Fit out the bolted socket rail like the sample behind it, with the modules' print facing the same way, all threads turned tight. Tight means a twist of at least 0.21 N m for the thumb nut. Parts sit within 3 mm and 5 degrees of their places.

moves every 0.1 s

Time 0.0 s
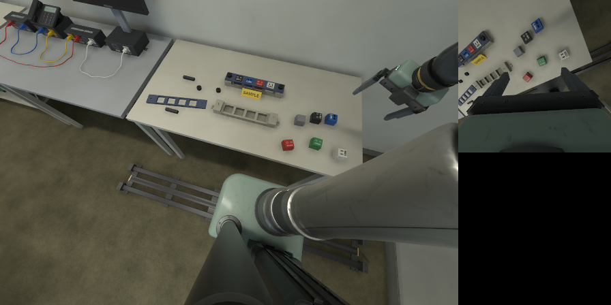C569 R606596328499597525573518434110e542513256

R500500500500500500460
R501502501500500499460
R502505503501499498460
R505514508503497496500
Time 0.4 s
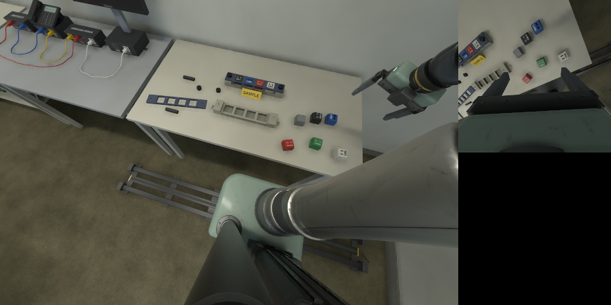C569 R607598329501597526574517435110e542513256

R510526513505494493500
R514535518507493491500
R515540522509492489473
R516542523510492488500
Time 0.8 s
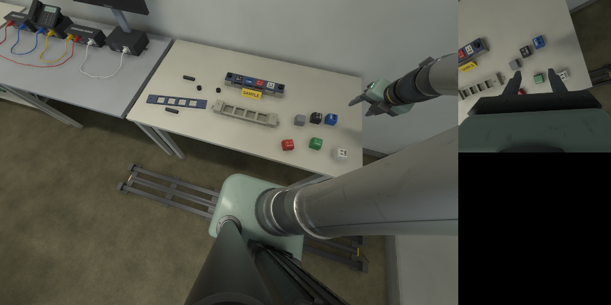C569 R613615337511592537583512446056e551514259

R516542523510492488500
R516542524511492489500
R516543524511492490500
R517543522511492490500
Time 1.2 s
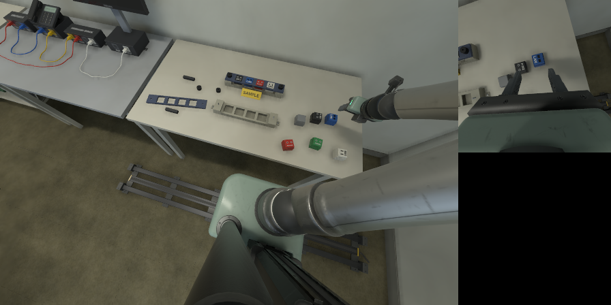C569 R620634348519582553591506459056e573519262

R516541522512493490500e583540486
R514536521512494492500
R511532521511494494500
R510526516509495495500
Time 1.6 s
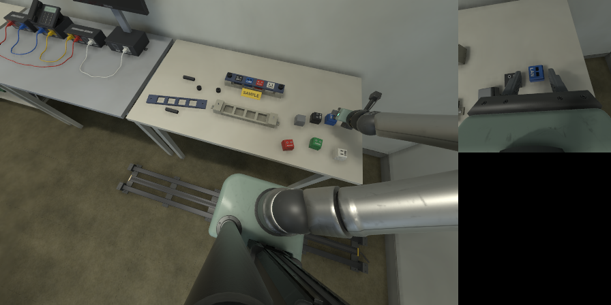C569 R626650357522570568595501468056e605538258

R508519511507497496500
R504511506505498498500
R502506503
hold
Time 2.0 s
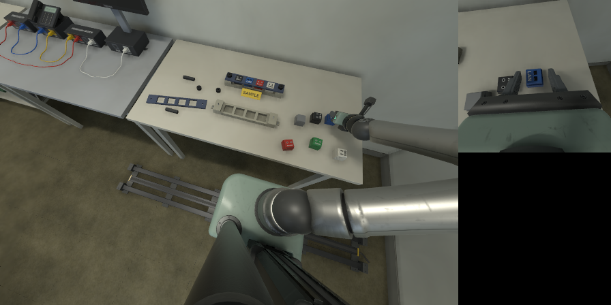C569 R628654359522566572596500471056e616549255

hold
hold
R499503502
R498507504500500499500
R500513505
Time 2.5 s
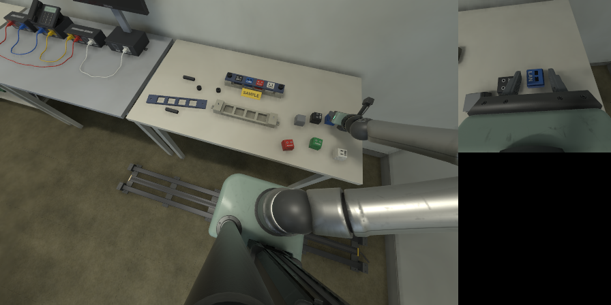C569 R627655360522566572596500471056e616550256

R501518505
R501519505
R501516505
R501511503
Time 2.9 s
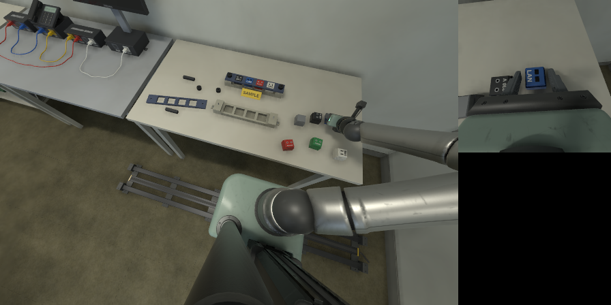C569 R628663362522565572596500471056e621558260

R501505501
R500501500
hold
R500500500500500500460
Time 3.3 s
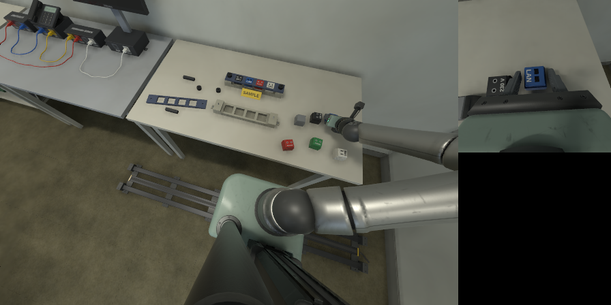C569 R628665363522565572596500471056e622559260

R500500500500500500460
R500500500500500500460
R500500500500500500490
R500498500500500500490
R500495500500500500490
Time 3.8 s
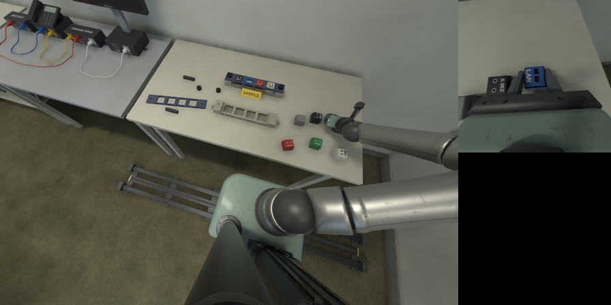C569 R628664363522566572596500471044e622559260

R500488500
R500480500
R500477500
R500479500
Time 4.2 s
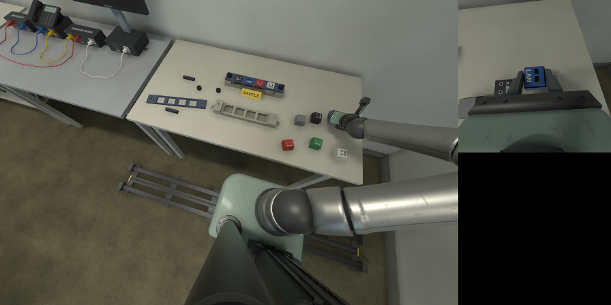C569 R628657363522566572596499471045e617552259

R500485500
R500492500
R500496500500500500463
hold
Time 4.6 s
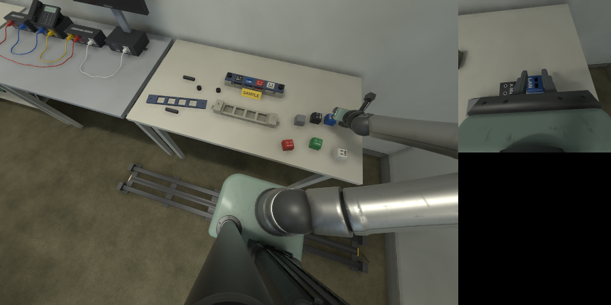C569 R628652363522566572596499471013e614548258

hold
hold
R500501499500500500540
R499503497500500500540
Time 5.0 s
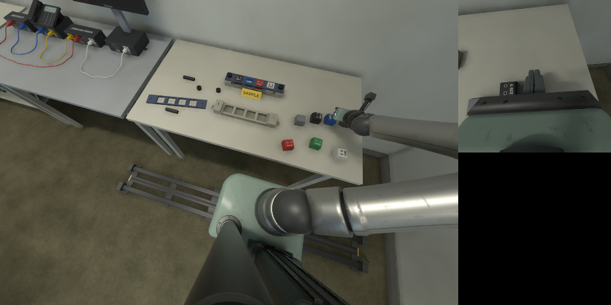C569 R628652363522566572596499471015e614548258

R498505495500500500540
R498506494
R498505495
R499502497
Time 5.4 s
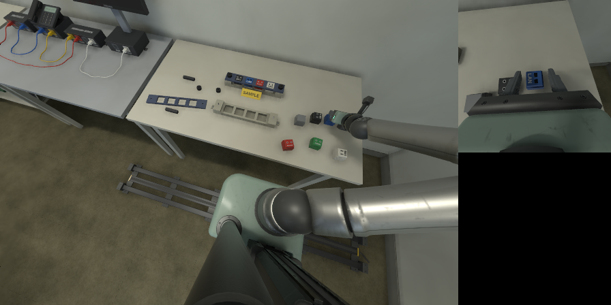C569 R627654360522566572596500471055e616550256

R500501499
hold
hold
hold
R499502500500500501500
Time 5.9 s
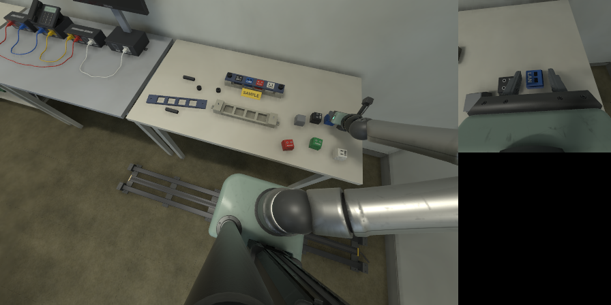C569 R627655360522566572596499471055e616550256

R498506500
R499513502
R501518505
R502518505
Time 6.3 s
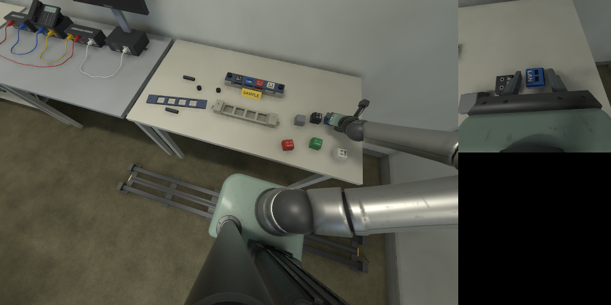C569 R627660361522566572596500471055e619555258

R501515504
R500509503
R500505501
R500502500
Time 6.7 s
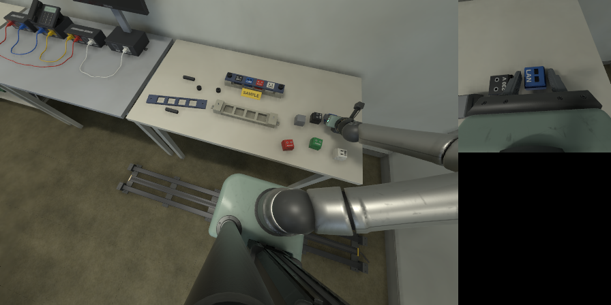C569 R627664362522566572596500471055e622559259

hold
R500500500500500500460
R500500500500500500460
R500500500500500500460
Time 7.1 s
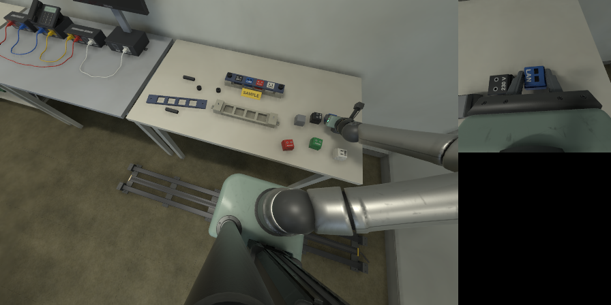C569 R627665362522566572596500471044e622559259

R500500500500500500490
R500499500500500500490
R500496500500500500490
R500492500
R500484500
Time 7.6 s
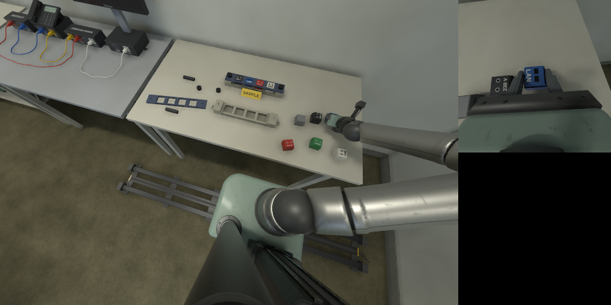C569 R627662362522566572596500471044e621558259

R500477500
R500477500
R500482500
R500488500
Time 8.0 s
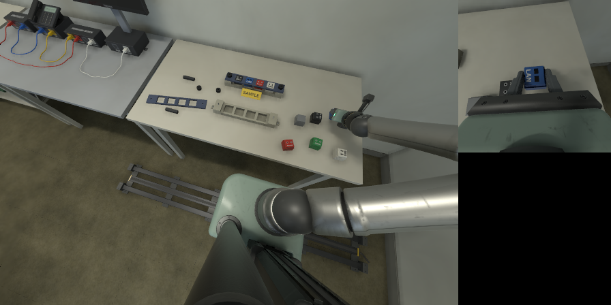C569 R627653362522566572596500471044e616549258

R500494500
R500498500
hold
hold
R496496501500498500500
